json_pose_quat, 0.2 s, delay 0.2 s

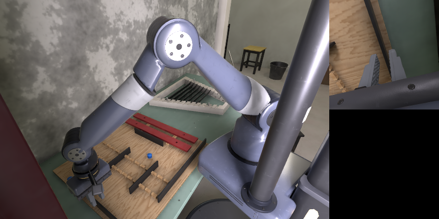R 252 507 70, 0 1 -100, -29 96 1, 20. Base. Camera -171 535 615, 70 -49 -53, -59 -81 -3
{"arm": {"position": [0.252, 0.507, 0.070], "rotation": [0.000, -0.145, 0.989, 0.004], "gripper": 0.020}, "base": [0.000, 0.000, 0.000]}

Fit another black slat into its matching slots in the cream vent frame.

{"arm": {"position": [0.251, 0.505, 0.055], "rotation": [0.001, -0.145, 0.989, 0.000]}}
